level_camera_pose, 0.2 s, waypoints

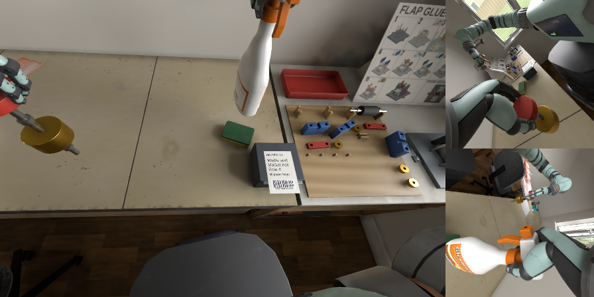R 88 133 323, -10 91 41, -97 1 -25, 25, tips 13 20 104, 16 59 105, 3 56 105. L -271 168 146, 0 100 0, -98 0 -20, 44, tips 13 -11 104, 17 -68 105, 3 -67 105. Base. Head -12 45. Camera 1189, 6 89 45, 100 -7 0
R522533331490591541403501475025t500500500i500500500m500500500 L432542286500600500402500480044t500500500i500500500m500500500 B500500500 E500500

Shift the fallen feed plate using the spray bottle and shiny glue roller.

R524529324490590541403500477010t501532487i501477491m501490496 L432542286500600500402500480029t502463488i500524495m501515496
